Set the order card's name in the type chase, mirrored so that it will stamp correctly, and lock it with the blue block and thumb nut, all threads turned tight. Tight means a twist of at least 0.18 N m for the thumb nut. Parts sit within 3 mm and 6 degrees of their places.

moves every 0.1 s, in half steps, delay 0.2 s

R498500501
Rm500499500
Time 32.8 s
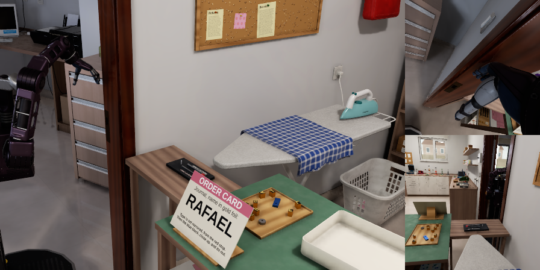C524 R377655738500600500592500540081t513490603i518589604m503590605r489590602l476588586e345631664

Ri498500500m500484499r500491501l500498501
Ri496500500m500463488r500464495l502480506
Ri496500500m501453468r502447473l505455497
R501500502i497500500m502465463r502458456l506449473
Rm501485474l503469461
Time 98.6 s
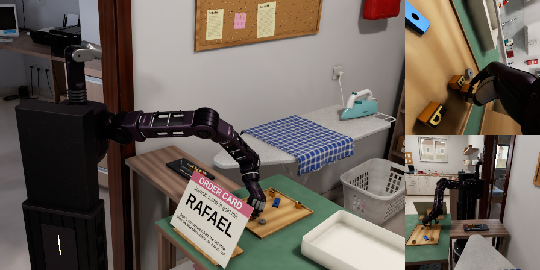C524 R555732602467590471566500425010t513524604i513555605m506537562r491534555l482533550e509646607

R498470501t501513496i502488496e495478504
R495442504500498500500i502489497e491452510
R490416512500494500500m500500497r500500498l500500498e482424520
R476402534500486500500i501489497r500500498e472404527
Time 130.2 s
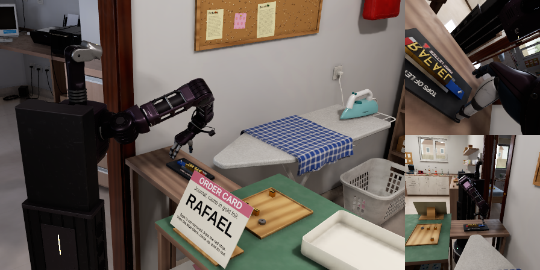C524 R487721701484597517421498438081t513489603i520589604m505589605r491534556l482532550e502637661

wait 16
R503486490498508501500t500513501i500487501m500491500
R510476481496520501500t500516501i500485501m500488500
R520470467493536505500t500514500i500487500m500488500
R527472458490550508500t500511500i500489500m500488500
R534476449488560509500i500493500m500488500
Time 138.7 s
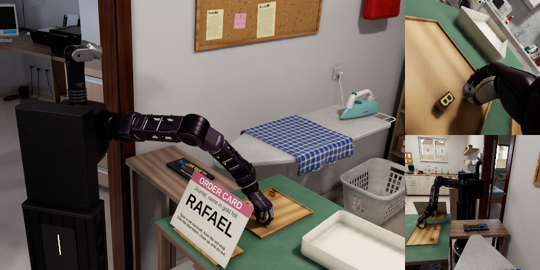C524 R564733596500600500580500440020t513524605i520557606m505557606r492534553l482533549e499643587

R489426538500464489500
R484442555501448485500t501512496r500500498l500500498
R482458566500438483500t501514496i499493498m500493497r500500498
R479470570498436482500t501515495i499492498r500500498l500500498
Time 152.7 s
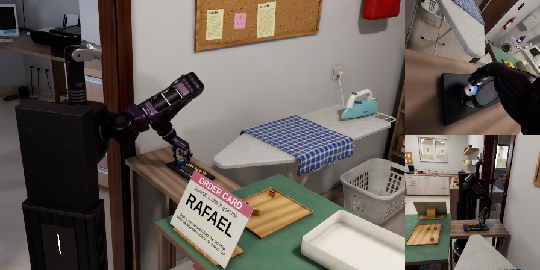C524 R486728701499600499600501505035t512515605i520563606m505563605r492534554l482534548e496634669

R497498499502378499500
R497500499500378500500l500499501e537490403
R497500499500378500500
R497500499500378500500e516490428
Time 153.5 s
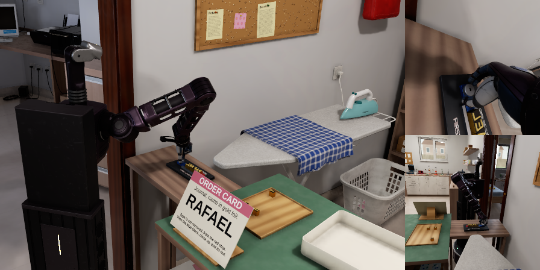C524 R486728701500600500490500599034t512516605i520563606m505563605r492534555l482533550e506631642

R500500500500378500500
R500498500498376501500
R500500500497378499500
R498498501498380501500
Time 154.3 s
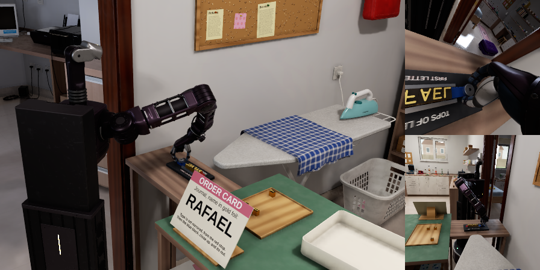C524 R486728701501600500402501481034t512516605i520563606m505563605r492534555l482533550e503641661

R497498499498442501500t500506500i500494500m500495500
R497498499500486500500t500503499i500498499m500499499
R497500497499526498500t501507498i499497499m500498499r500500499l501500499e514504480
R499498496499570498500t501513496i499495498m500496498r500500497l501500498
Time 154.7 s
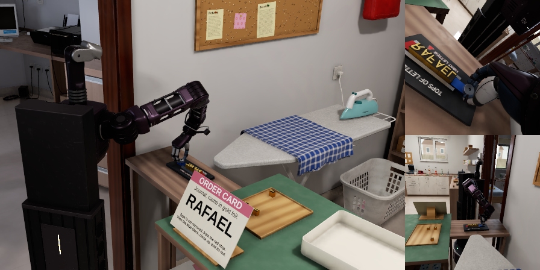C524 R486728701499600500427500432024t513521605i520557606m505558605r492534555l482533550e499642670

R499498498500602500500t501515496i499494499m500494499
R497498497502620499500t502514496m500495498l501500498
R497498497502626499500i499493498m500494498r500500498l500500498
R496498500502624499500t503514496r500500498
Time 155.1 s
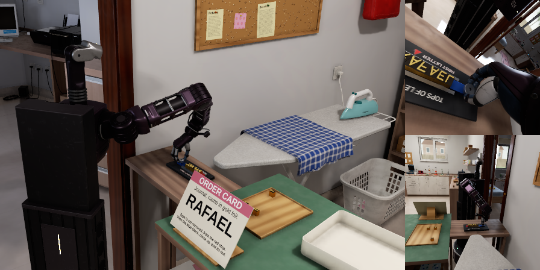C524 R486728701500600500403500474020t511524604i520556605m505557605r492534553l483533548e505641658

R496498500501622502500t504514496i499493498r499500498l500500498
R496496500501624502500
R496496500503624501500r500500498l500501498
R496496500502624499500
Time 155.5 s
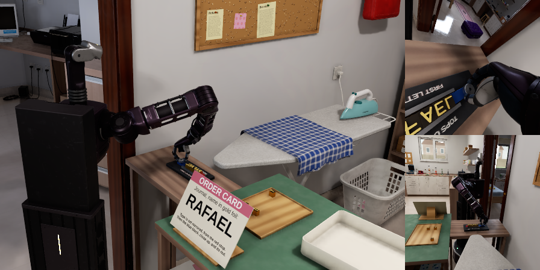C524 R486728701501600500416501554020t511523604i520555605m506556604r492534551l482533546e508637643

R496496501500624500500
R498496501500624500500i499494499r500501498l500501499
R498496501500622500500e487492539
R498496501499622498500
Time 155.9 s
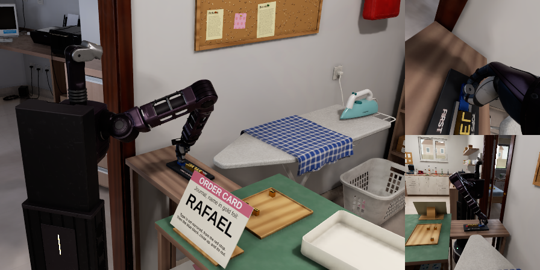C524 R486728701500600500484500599020t512523604i520555605m506556604r492534549l482534544e505630643

R498498501499622498500e478508579
R498498501499624498500t504513497r499501499l500501499
R498496501501624497500t504512497i499495498m499496498e459508596
R498496501499624498500m499496499
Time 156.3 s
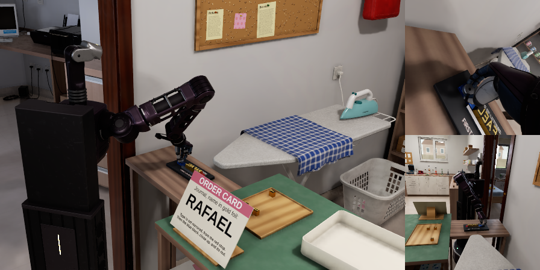C524 R486728701499600499562501579020t512523604i520555605m506556604r492535548l482535543e502631656

R498498501499618498500t502508498i499497499m500498499
R496498501500594500500t500503499i500499500m501500500
R498496501500562500500t499499500i500501500m501502500
R497496499500532500500t500497500i500503500m500503500
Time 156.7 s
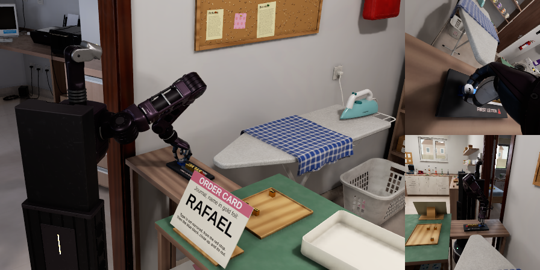C524 R486728701500600500600501510021t513522604i520556605m505555604r491536547l481535543e495634670

R497498499t500496500i500505500m500505500
Rt501495500i500506500r501498502l500500502
R498500501500500500500t500496500m500504501r500498505l500499503
Rt500498500r500499504l501498505
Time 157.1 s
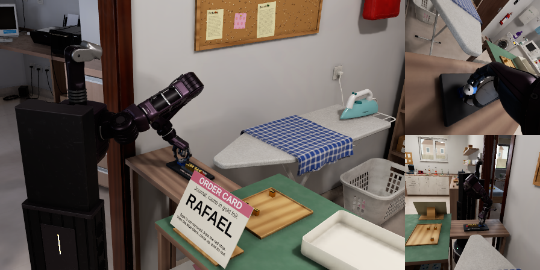C524 R486728701499600500599501489029t512518604i520560605m506560604r491536547l481535543e494634672

R497500499500492500500r500500503l500499503
R497498499500476500500r500501503
R497498499500446500500l501499502
R500498500500412500500r500500502l501499503
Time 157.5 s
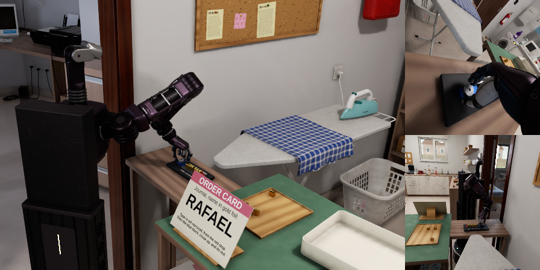C524 R486728701499600500600501493034t513516604i520563605m506562605r492534552l481534547e494634671

R497500499500388500500r500500502e535488434
R497500499502380499500
R497498499502378499500r500500501e538490407
R497498499500378500500
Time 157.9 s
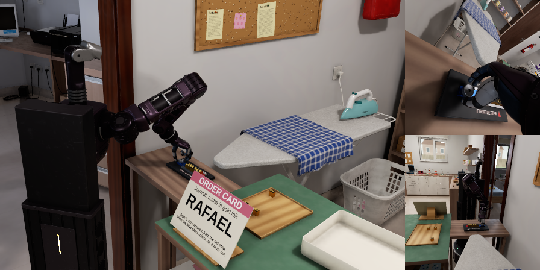C524 R486728701499600499586501551035t513516604i520563605m505563605r492534555l482533550e500632660

R497498499500378500500
R497500499500376500500e516496434
R497500499500376500500
R499500498500376500500
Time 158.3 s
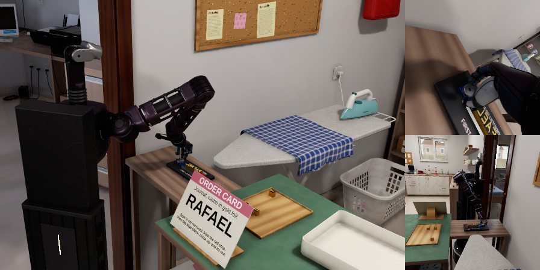C524 R486728701500600500521500598035t513516604i520563605m505563605r492534555l482533550e505630644

R500500500500378500500
R502500499500378500500
R500500500498378501500
R500498500498378501500
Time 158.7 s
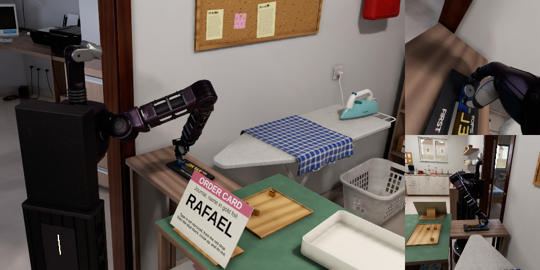C524 R486728701501600500441500581035t513516604i520563605m505563605r492534555l482533550e507635642

R498498501498380501500
R498498501500378500500
R496500501500378500500
R496500501500378500500
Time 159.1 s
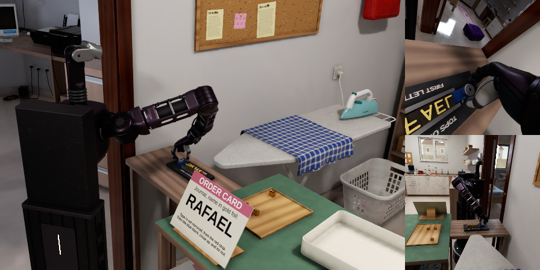C524 R486728701500600500401500512035t513516604i520563605m505563605r492534555l482533550e506641654

R496500500497394499500t500505500i500496500m500495500
R497498499497422499500
Rt500505500i500495500m500495500
R499498498500506500500t500504500i500496500m500496500
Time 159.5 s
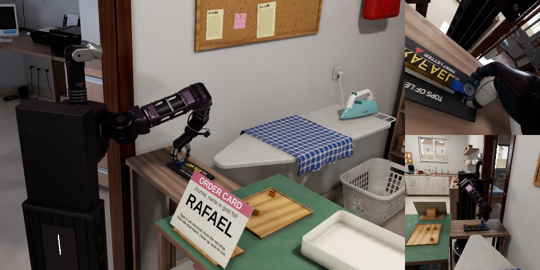C524 R486728701500600500420500440030t513518604i520561605m505560605r492534555l482533550e499642669

R497498499502550499500i499499500m500498500
R497498499502588499500t501508498i499497499m500496498r500500498l500500498e535502438
R499500498500612500500t501513496i499495498m499494497
R499498496500622500500t502513496i499494498m499494497r500500498l501500498
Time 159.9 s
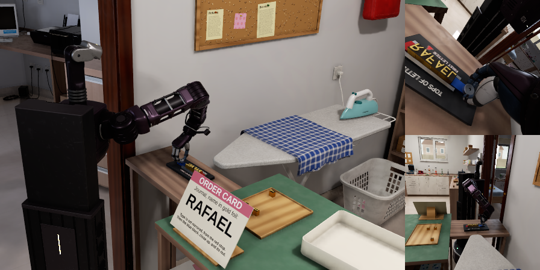C524 R486728702500600501414501448023t512521605i520557605m506557606r492534555l482533550e502642664

R497498497500624500500t502513497i499493499m500493498r500500498l501500498
R495498498503624501500t503512497r500500498
R496498500503624501500r500500498l500500498
R497498499501624502500t503513496r500500498l500500498
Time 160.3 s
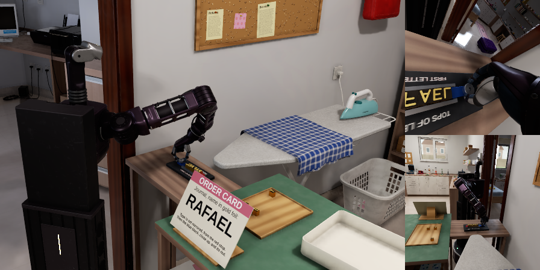C524 R486728701501600500403501526020t511523604i520556605m505555605r492534552l483533547e508639647

R497498499500624500500
R496496500500626500500i499495498m499495498r500500498l500501498
R496496500500624500500t503512497r500500498
R497498499500624500500i499496499r500501498l500501498e485482535
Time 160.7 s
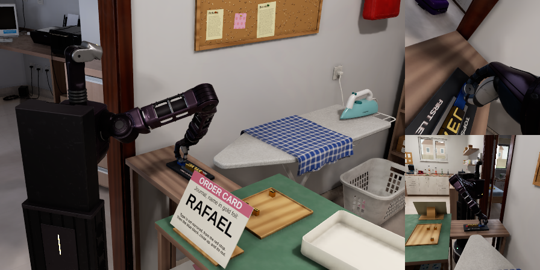C524 R486728701500600500454500589020t512523604i520556605m506555605r492534550l482533545e506632641

R497498499500624500500t504514496m500495498
R498496501499624498500i499495499r500501499l500501499e481504571
R498496501499624498500t503515496i499493498m500494498
R498498501499624498500r500501499
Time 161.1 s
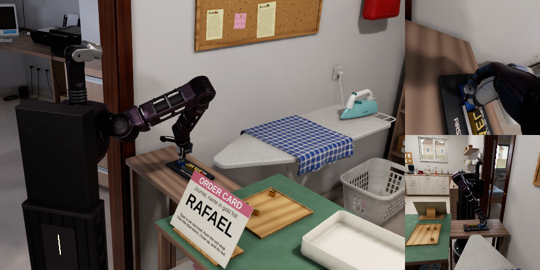C524 R486728701499600500535501594020t512523604i519556605m505555605r492535548l482534543e504630650

R498498501499624498500
R498496501499622498500e461512578
R497496499499606498500t501507498i500497499m500497499
R496496500499578498500t500501500i500501500m500501500
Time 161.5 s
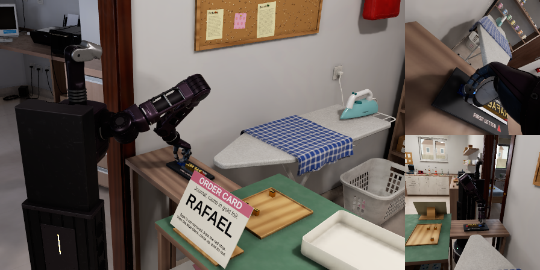C524 R486728701499600499593501537020t513522604i519556605m505554605r492536547l482535543e497633666

R497496499499546498500t500498500i500502500m500502500
R497498499500522500500t500496500i500504500m500504500
Rt501495500i500506500m500506500r500499502l500500501
R497500499500500500500i500504500m500506500r500497503l501498502
